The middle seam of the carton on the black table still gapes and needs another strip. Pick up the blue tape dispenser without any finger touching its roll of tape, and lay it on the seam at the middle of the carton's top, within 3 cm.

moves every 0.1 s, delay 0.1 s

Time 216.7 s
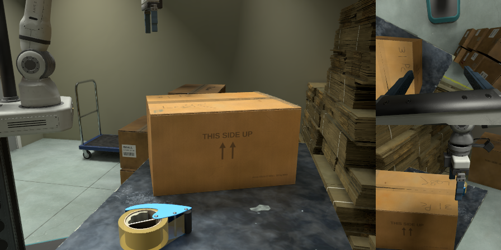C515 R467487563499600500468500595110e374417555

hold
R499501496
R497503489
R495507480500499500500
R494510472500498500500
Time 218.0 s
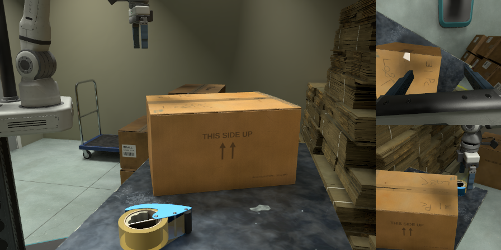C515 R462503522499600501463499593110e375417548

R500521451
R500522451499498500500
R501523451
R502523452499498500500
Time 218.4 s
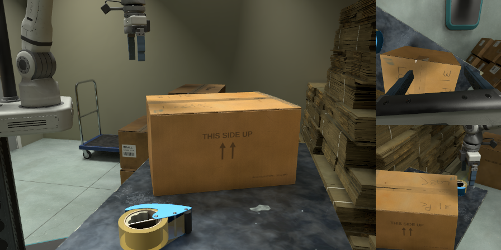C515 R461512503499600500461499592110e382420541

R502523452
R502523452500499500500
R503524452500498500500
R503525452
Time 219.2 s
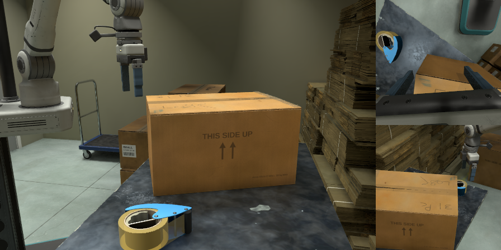C515 R464533462500600500456500590110e399433516

R506528454499498500460
R506528455500498500460
R506529455500498500465
R506530456
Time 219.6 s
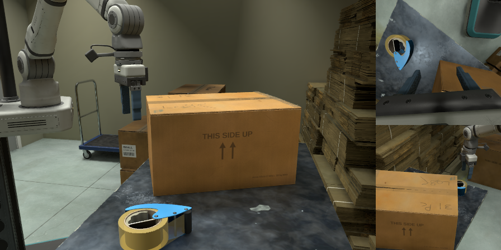C515 R466546440499600501453499589073e406446502

R506532457499499499500
R506533458499498499500
R507534460
R507536461499499500500
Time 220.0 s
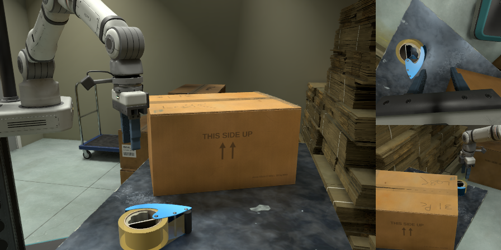C515 R469560422500600500451500587052e411464489

R506537466499498500500
R505535472
R504531480500498500500
R503527487
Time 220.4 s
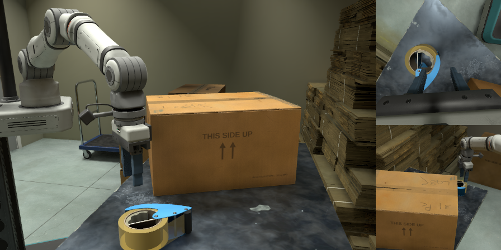C515 R471574409500600500450500586052e415486479

R502521493
R501513497499499499500
R501506499
hold
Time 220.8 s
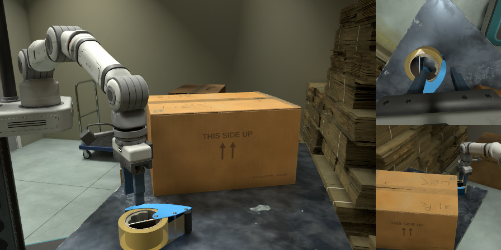C515 R472584405500600500448500585052e416498476

R500501500
hold
hold
R500501501
R500503501
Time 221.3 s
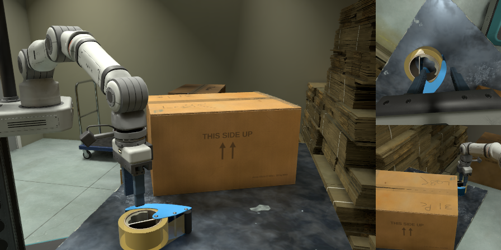C515 R472584405500600500448500585052e416498476

R500504502
R500506503
R500507503
R499508502
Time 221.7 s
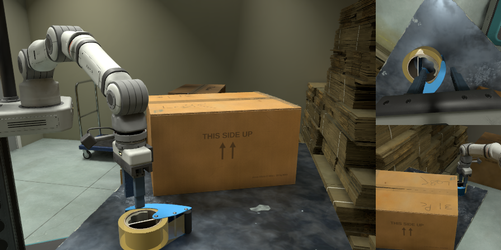C515 R472586406500600500448500585052e416498476

R499511501
R500515501
R500518500
R501519500500500500495
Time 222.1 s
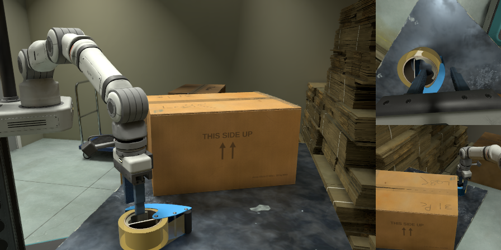C515 R471591407500600500448500585052e417500476

R500518500
R500514500
R500508500500500500495
R500503500
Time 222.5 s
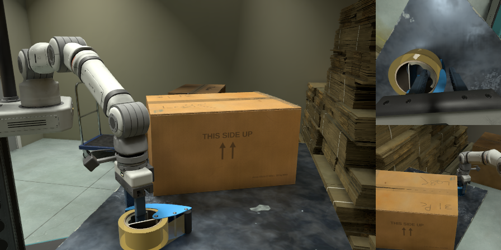C515 R471598407500600500448500585047e417506475

R500500500500500500495
hold
R500500500500500500495
hold
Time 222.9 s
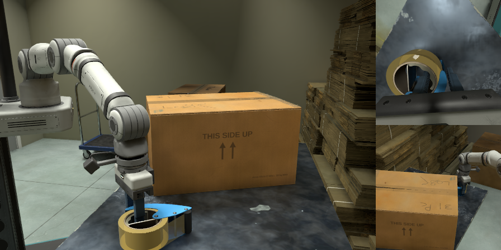C515 R471599407500600500448500585037e417507475

R500500500500500500495
hold
R500500500500500500495
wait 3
R500492500
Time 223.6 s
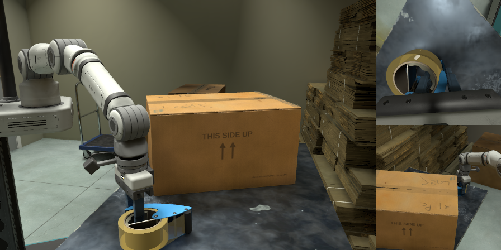C515 R471599407500600500448500585031e417507475

R500484500
R501472501
R501464503
R502455505
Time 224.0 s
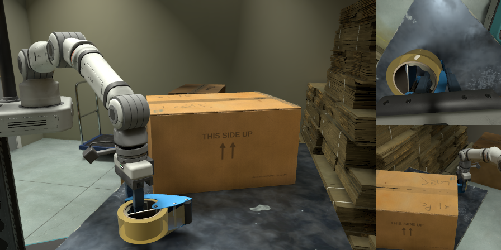C515 R472591407500600500448500585031e417502476

R502449507
R504447510
R505448514
R507450518
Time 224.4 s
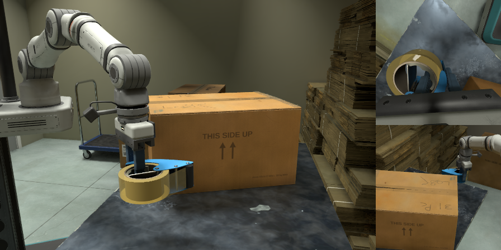C515 R473570411500600500448500585031e416487479

R509451522
R511454526
R512457529
R513460533
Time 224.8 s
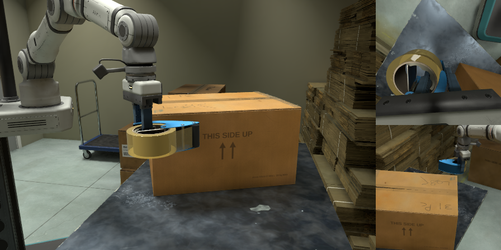C515 R477550421500600500448500585031e415471487

R515463536
R517468539
R518472541
R518476544
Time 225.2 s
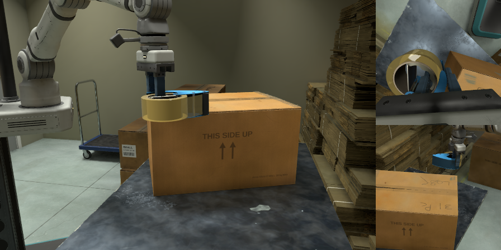C515 R484536436500600500448500585031e416459497

R518480546
R519484547
R520487547
R521491548
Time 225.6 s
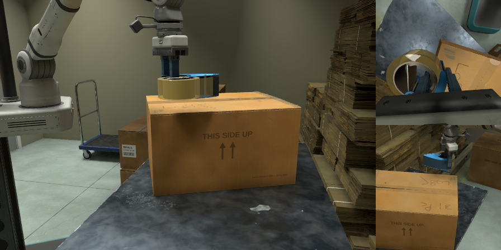C515 R492528456500600500448500585031e417451508

R521494549
R521497549
R520501549
R520504548
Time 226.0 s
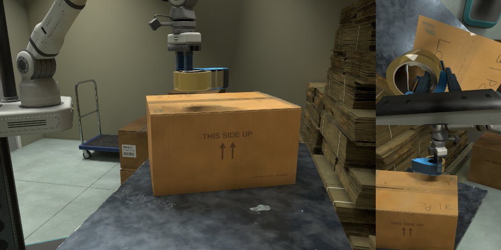C515 R500526475499600500448500585031e419447518

R520507547
R518509542
R515511536
R511513528
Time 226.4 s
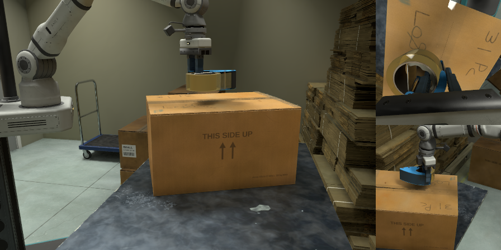C515 R509530496499600499448500585031e423447527

R508513520
R505511512
R502508505
R501504502
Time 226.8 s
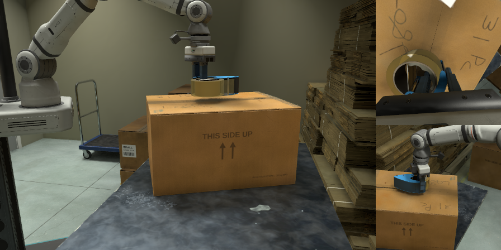C515 R512535504499600500448500585031e426448531

hold
R500499500500500499500
hold
hold
